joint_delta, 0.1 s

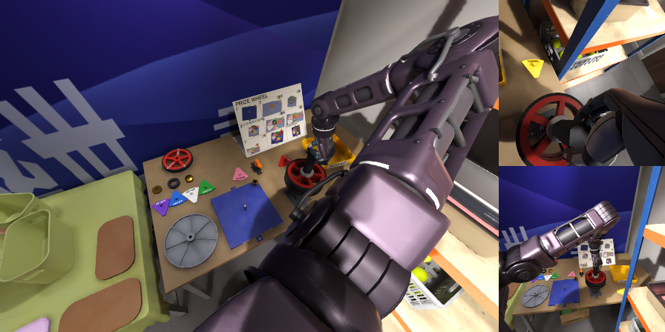R joints 13 114 -58 100 108 -58 166, 230 -547 278, 42 2 -91, -91 -4 -42, 32, tips 12 13 104, 20 58 105, 5 59 105, -8 36 47, -18 35 43. Torso joints 821. Base. Head -48 50. Camera 101 -61 757, 43 -48 -77, -74 -67 0

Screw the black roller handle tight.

R500497501492523497546485t502516497i499491498m500490497r500499501l500500500 B500500500
